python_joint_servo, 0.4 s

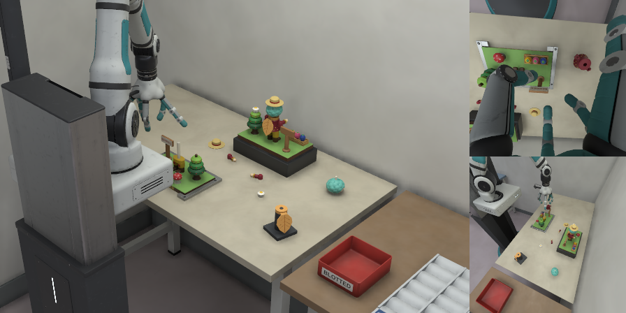R joints -37 15 127 -1 39 -1, 391 247 164, 0 -1 -100, 78 62 0, 65, tips 0 -40 146, 112 -37 129, 24 33 147, -24 33 146, -112 -37 129. Torso joints 710. Base. Camera -848 -1222 1176, 64 57 -51, 67 -74 2
arm.servo_j([-0.642, 0.259, 2.208, -0.010, 0.673, -0.024])
arm.gripper.move(0.065)
arm.move_thumb(0.000, -0.040, 0.146)
arm.move_index(0.112, -0.037, 0.129)
arm.move_middle(0.024, 0.033, 0.147)
arm.move_ring(-0.024, 0.033, 0.146)
arm.move_little(-0.112, -0.037, 0.129)
torso.move(0.710)
base.move(0.000, 0.000, 0.000)

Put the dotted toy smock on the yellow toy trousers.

arm.servo_j([-0.733, 0.352, 2.140, -0.001, 0.647, 0.603])
arm.move_thumb(0.000, -0.041, 0.146)
arm.move_middle(0.024, 0.033, 0.146)
arm.move_ring(-0.023, 0.033, 0.146)
arm.move_little(-0.112, -0.036, 0.130)
